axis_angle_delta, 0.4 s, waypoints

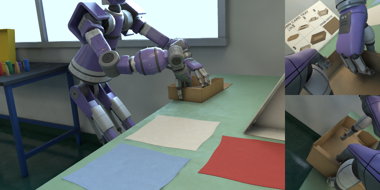R 543 -164 819, -1 -12 -99, -1 99 -12, 6, tips 16 42 123, 21 65 125, 3 60 124, -13 62 121. L 575 -65 853, 16 -8 -98, -87 46 -18, 96, tips 15 12 123, 21 -105 124, 4 -106 125, -13 -106 122. Base. Camera 1123 -1445 1228, -51 82 -27, 86 51 -8

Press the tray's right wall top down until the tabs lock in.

right position: 0.0 -0.1 -0.1; rotation: -0.95 -0.28 -0.15 1.0; gripper: 0.0; thumb: 0.0 0.9 -0.3; index: 0.0 -0.1 -0.1; middle: 0.1 -1.1 -0.5; ring: 0.0 -0.1 0.0
left position: 0.7 0.0 0.0; rotation: 0.89 0.36 0.28 0.5; thumb: 0.0 -0.1 0.0; index: 0.0 -0.1 0.0; middle: 0.0 0.0 0.0
base: 0.0 0.0 0.0
